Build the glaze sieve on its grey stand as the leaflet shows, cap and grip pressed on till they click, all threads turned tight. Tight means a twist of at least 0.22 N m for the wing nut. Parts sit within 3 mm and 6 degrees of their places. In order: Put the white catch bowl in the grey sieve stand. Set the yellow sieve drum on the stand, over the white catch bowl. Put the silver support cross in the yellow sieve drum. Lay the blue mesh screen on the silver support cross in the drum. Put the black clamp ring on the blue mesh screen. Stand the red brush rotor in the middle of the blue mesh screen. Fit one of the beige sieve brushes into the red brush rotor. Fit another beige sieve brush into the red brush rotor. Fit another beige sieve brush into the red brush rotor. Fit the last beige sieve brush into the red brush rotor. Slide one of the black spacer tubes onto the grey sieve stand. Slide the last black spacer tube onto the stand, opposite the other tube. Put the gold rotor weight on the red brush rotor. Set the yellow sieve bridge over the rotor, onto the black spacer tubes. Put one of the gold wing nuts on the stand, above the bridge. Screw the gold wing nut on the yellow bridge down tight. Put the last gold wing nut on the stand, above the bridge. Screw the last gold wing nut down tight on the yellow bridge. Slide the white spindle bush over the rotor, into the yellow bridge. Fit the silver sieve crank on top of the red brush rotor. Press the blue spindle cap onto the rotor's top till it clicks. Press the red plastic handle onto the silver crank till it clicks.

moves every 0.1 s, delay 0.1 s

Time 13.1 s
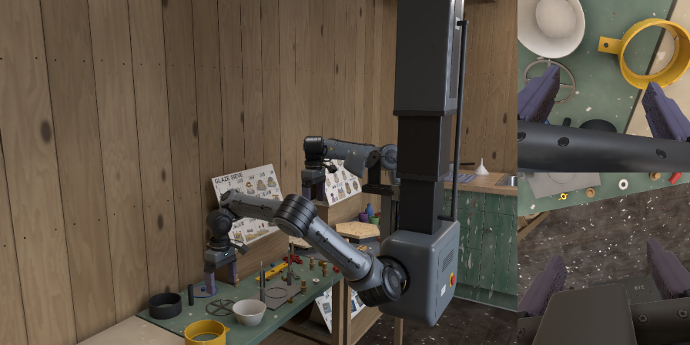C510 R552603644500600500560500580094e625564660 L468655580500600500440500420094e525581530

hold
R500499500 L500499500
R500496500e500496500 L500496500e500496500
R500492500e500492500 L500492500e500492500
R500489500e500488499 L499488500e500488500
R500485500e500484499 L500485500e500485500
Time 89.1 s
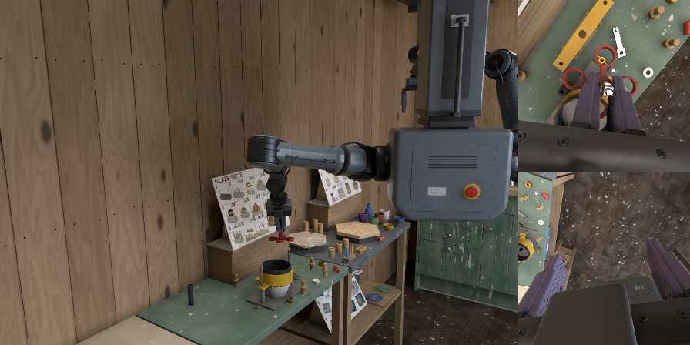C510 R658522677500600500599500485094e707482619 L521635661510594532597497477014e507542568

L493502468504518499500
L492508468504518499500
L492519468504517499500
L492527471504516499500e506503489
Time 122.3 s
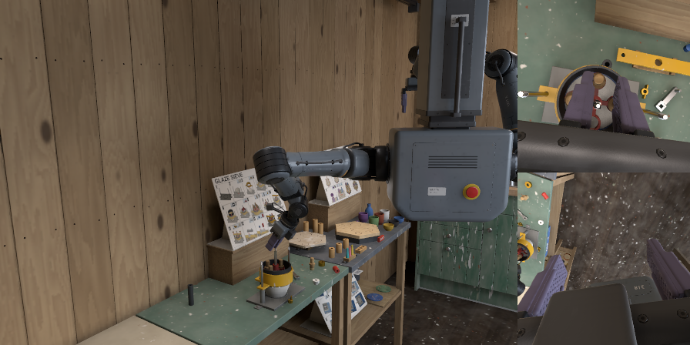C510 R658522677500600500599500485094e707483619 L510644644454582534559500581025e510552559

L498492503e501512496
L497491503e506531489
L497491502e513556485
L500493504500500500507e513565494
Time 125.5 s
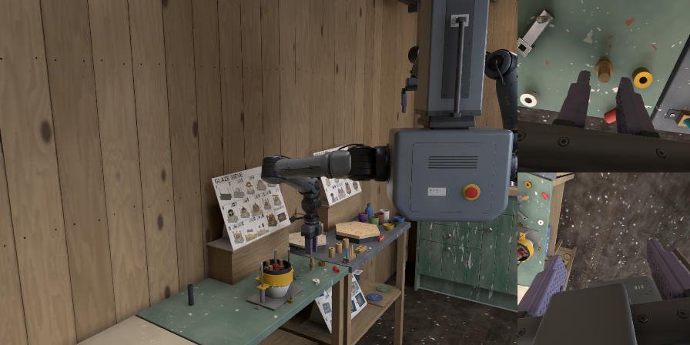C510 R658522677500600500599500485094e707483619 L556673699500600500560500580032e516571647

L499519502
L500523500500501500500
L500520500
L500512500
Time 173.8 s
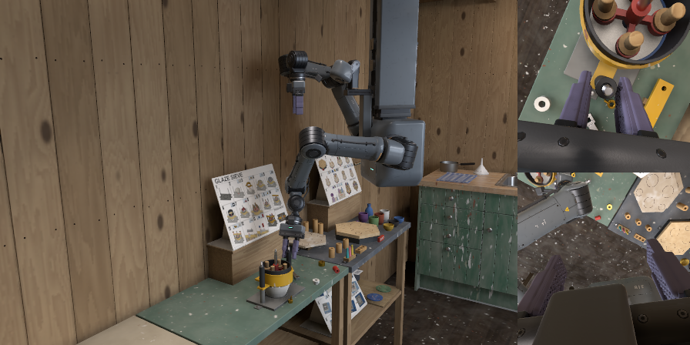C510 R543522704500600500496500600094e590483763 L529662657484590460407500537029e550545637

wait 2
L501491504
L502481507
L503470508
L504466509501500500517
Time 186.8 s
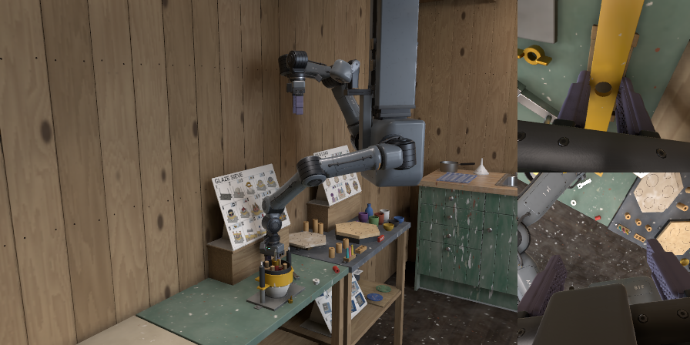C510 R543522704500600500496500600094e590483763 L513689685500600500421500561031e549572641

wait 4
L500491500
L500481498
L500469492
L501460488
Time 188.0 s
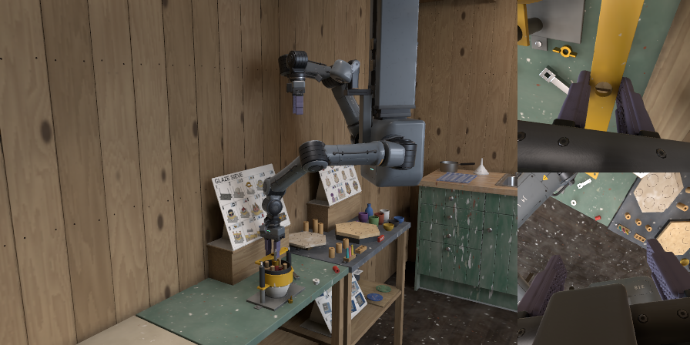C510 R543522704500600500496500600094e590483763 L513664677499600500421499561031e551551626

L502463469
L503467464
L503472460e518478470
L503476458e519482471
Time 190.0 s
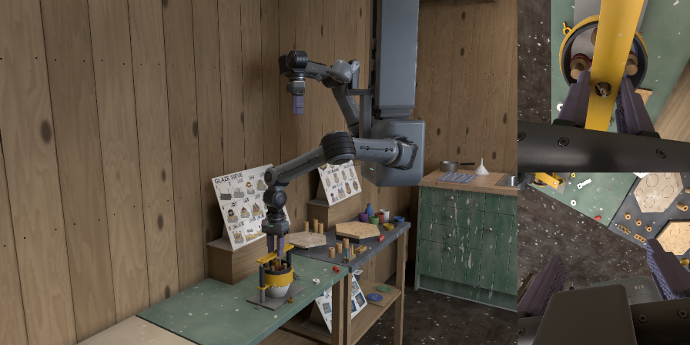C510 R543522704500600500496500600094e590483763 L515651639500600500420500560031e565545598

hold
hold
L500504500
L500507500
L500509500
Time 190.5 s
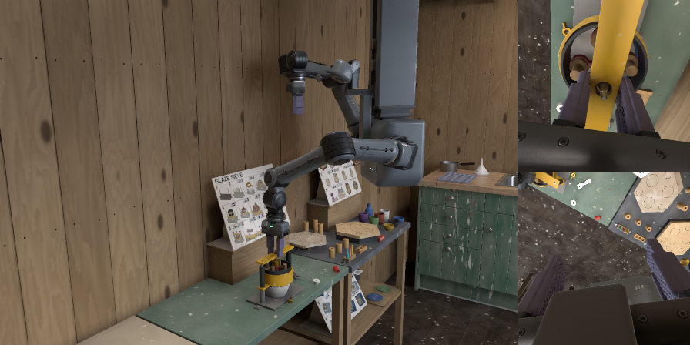C510 R543522704500600500496500600094e590483763 L515652639500600500420500560031e565546598

L500508500
L500505500
hold
hold
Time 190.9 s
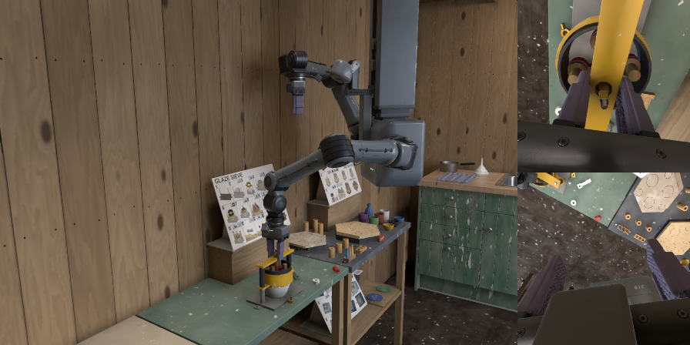C510 R543522704500600500496500600094e590483763 L515655639500600500420500560031e564547598

hold
L500501500500500500510
hold
hold
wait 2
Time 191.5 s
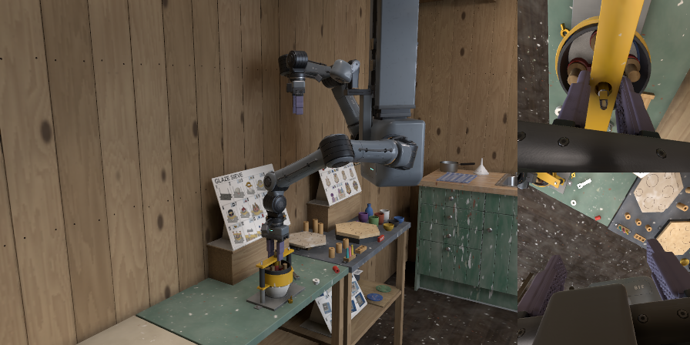C510 R543522704500600500496500600094e590483763 L515655639500600500420500560041e564547599

hold
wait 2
L500489500
L501477499
L501464499500503501500e508478496
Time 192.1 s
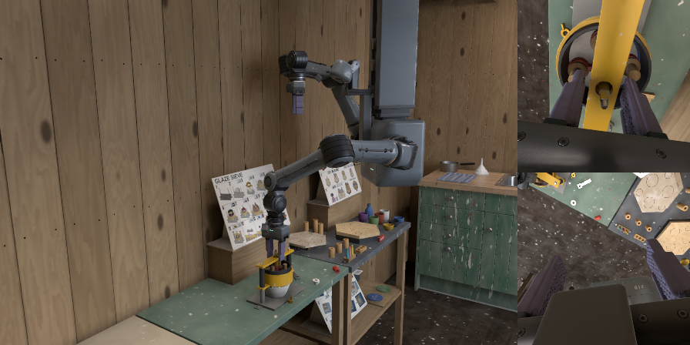C510 R543522704500600500496500600094e590483763 L515652639500600500420499560041e566545597

L503459498500506501508
L505472495500510503500
L508491493501515505500
L509500494501518505500
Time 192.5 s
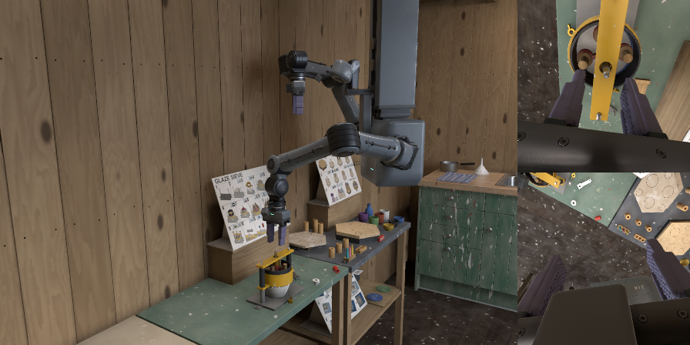C510 R543522704500600500496500600094e590482763 L517639637496600501428496569048e572538592

L509502493500518506500e517508481
L508503492500518506500e519511479
L509503492500518506500e519507482
L508502493500518507500e520506483
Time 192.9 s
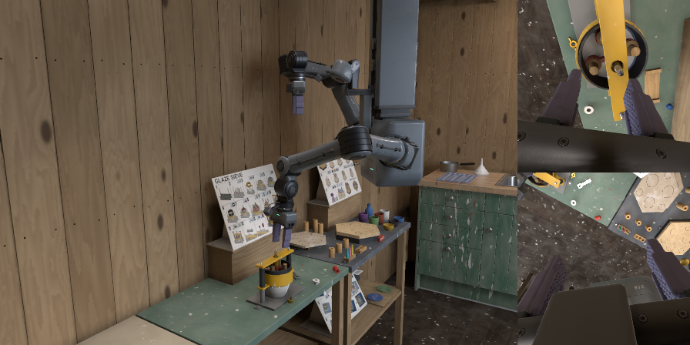C510 R543522704500600500496500600094e590483763 L520639634489599503448491585049e577540586

L509503492499517507500e521512482
L509505492498517507500e521512483
L509508492498517507500e520512485
L509511492498517507500e521517485
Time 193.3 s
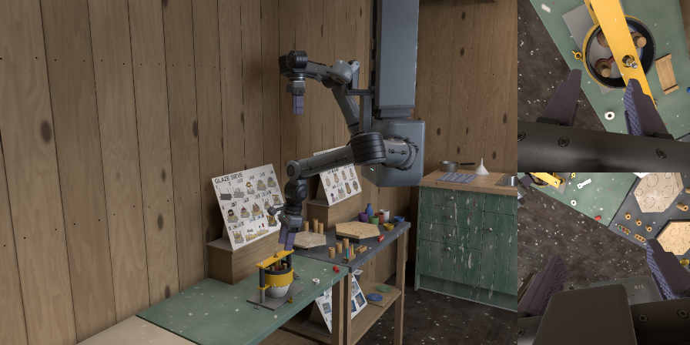C510 R543522704500600500496500600094e590483763 L524641630478597507477488597049e588546576

L509514493498517507500e520518487
L509517492497517507500
L508517492496518508500
L508517493496517508500e523517489
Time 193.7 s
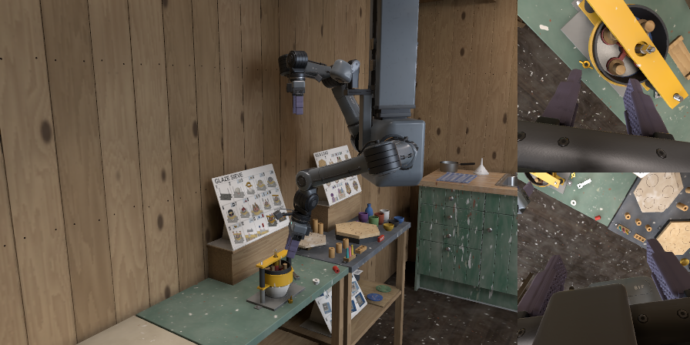C510 R543522704500600500496500600094e590482763 L528648627470595510504491600049e597552571

L509519493496516507500e522519490
L508527493496515507500e518516493
L506536494497512506500e511517496
L504545496498507503500e499520501
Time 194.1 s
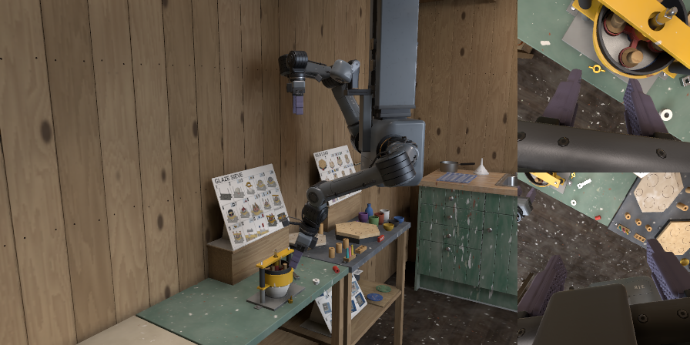C510 R543522704500600500496500600094e590482763 L531658624463592512529499596049e604560567

L502549499e488519505
L499541501
L500529500
L500514500
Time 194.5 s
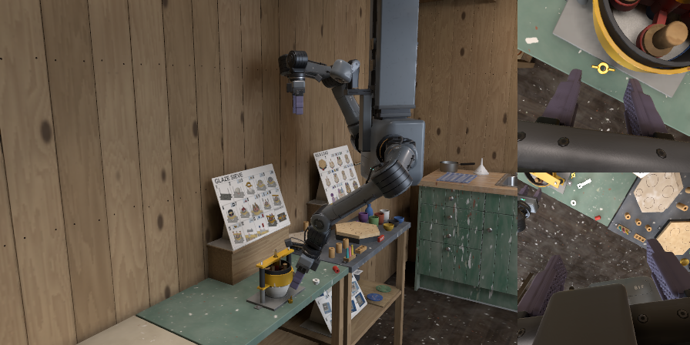C510 R543522704500600500496500600094e590482763 L532677623462592513533500595049e599567570

hold
hold
L500500500
L500501500
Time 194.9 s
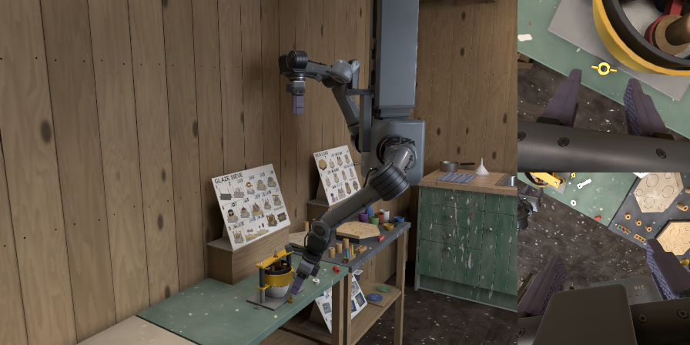C510 R543522704500600500496500600094e590482763 L532679623462591513532500595049e599568570

L498506500
L496512501
L494517503
L492520503
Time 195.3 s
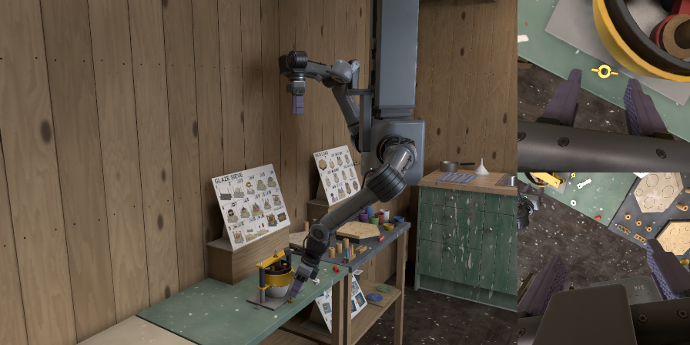C510 R543522704500600500496500600094e590482763 L530684623462591513532500595049e595570572

L493517503501500501500
L495512502
L498506500
hold
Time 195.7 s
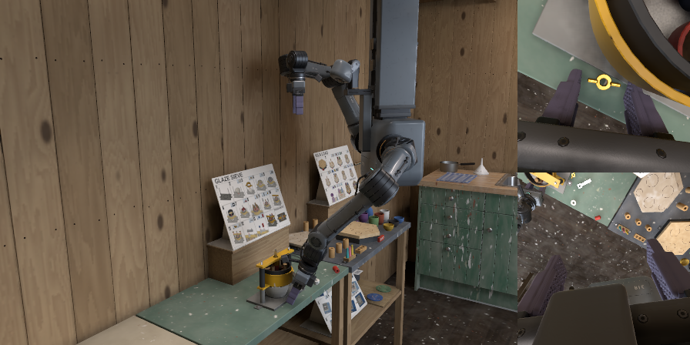C510 R543522704500600500496500600094e590482763 L528690624461591514532500595049e592573574

L500500500
L500500500500500500460
L500500500500500500460
L500500500500500500460
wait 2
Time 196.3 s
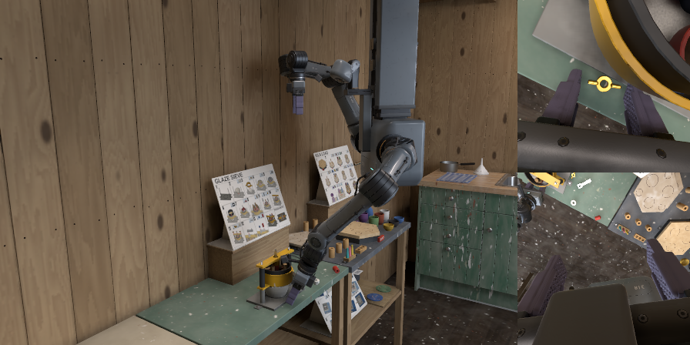C510 R543522704500600500496500600094e590482763 L528690624461591514532500595041e592573574

L500500500500500500460
hold
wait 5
L504492499
L508482498e516494491
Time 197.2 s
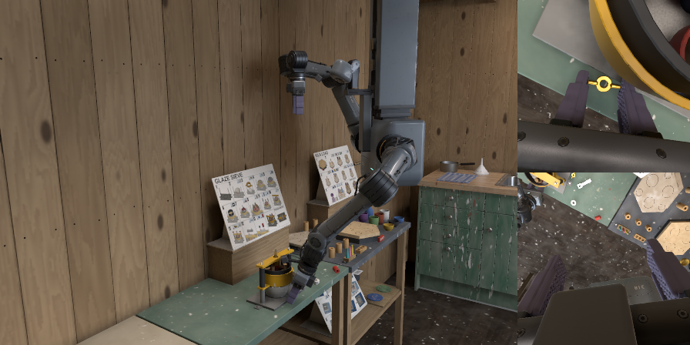C510 R543522704500600500496500600094e590482763 L528689624461591514532500595035e593573574

L510473496e522490488
L512468496
L507462497
L502459499
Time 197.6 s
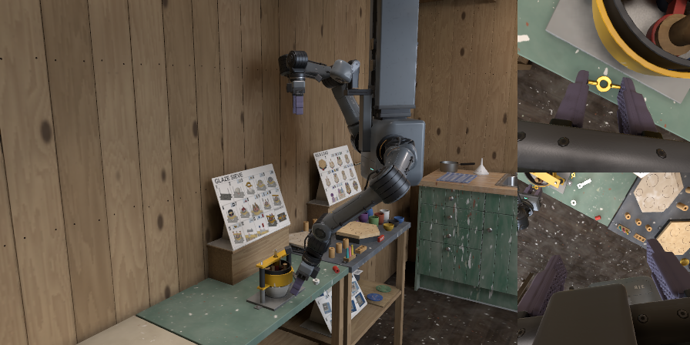C510 R543522704500600500496500600094e590483763 L533677623461591514532500595035e603567568

L499460499
L497465498
L489476493500498499500
L479486486499496499500
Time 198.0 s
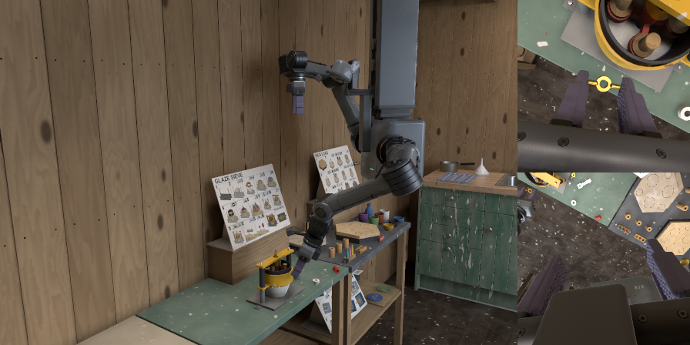C510 R543522704500600500496500600094e590483763 L532660622461591514532500595035e608563566

L469498479500496500500
L463509475500495500500
L463519474500494500500e474504510
L464526476500495501500e472506512
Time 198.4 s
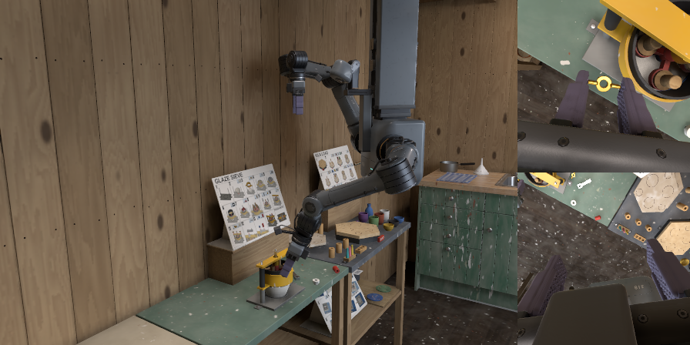C510 R543522704500600500496500600094e590483763 L517661613461591511525499597035e599563570

L466530476499495501500
L466531476499495500500
L466530476500495500500
L468528477500495501500
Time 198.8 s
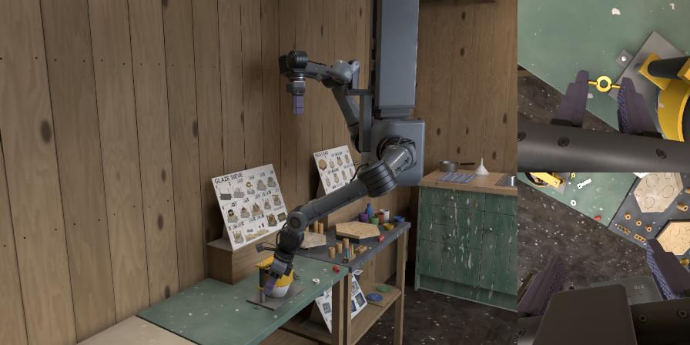C510 R543522704500600500496500600094e590483763 L502674602460592507518500598035e586569577

L476523482499496501500
L484516488499497500500
L492507494
L498502498
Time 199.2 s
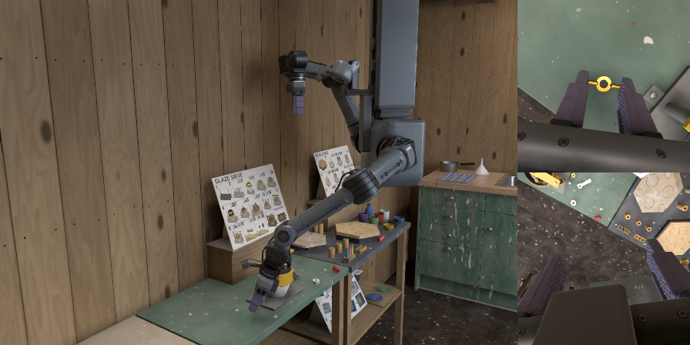C510 R543522704500600500496500600094e590483763 L492683596460591505512500599035e580574583

hold
hold
L500504500500500503500
L500508500500500505500
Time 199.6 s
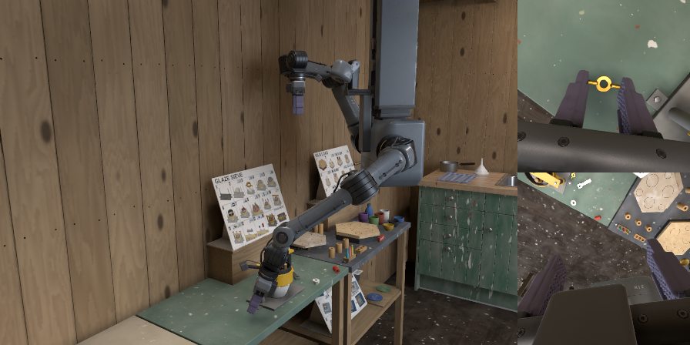C510 R543522704500600500496500600094e590483763 L492683596459591505512500599035e580575583

L500512500501500505500
L499512500501500506500
L500510500
L501508500500500502515
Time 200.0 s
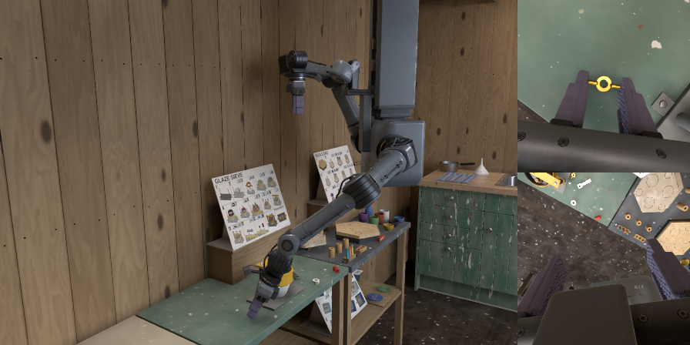C510 R543522704500600500496500600094e590483763 L492688595452588506512500599035e582579582

L499504501
hold
hold
hold
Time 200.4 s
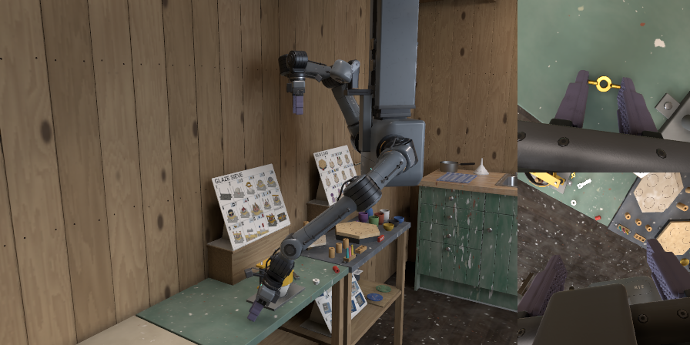C510 R543522704500600500496500600094e590483763 L492690595451587506512500599039e582579583

hold
hold
hold
L505491499
L509482499
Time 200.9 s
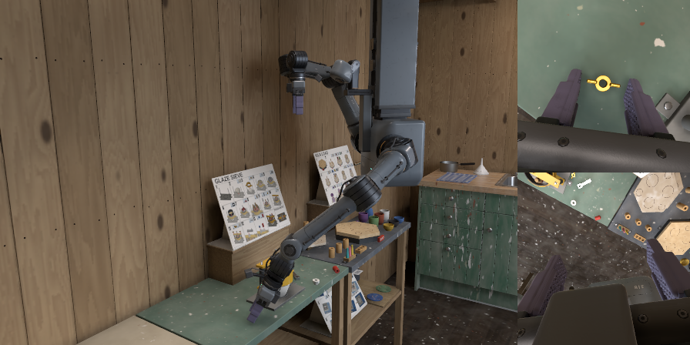C510 R543522704500600500496500600094e590483763 L492690596451587506512500599050e583578582

L510474498500499500500
L508472500500498499484
L504481499502495497500
L500494500505491495500
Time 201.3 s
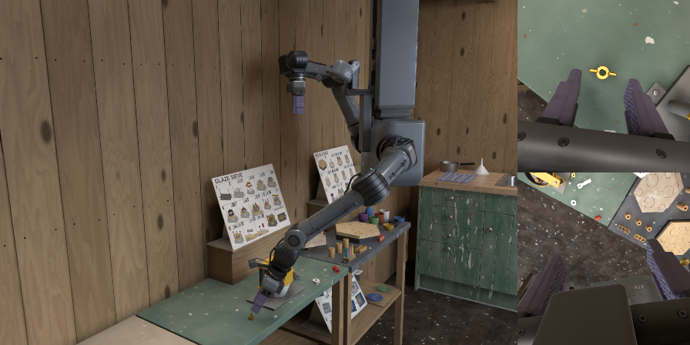C510 R543522704500600500496500600094e590483763 L496678595452587505509500600050e588572577

L498501501506488494500
L498502500506485493500
L498502500507484493500e486500509
L498502500507484493500
